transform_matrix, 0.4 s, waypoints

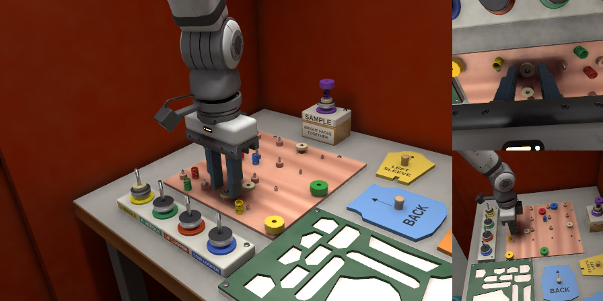R 541 -84 27, 0 0 -100, 53 85 0, 31. Base. Camera 7 -243 368, 86 25 -45, 23 -97 -9
matrix: -0.847 0.531 0.000 0.541 0.531 0.847 0.005 -0.084 0.003 0.004 -1.000 0.027; gripper: 0.031
base: 0.000 0.000 0.000

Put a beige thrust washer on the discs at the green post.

matrix: -0.847 0.531 0.001 0.541 0.531 0.847 0.004 -0.084 0.002 0.004 -1.000 0.022
base: 0.000 0.000 0.001
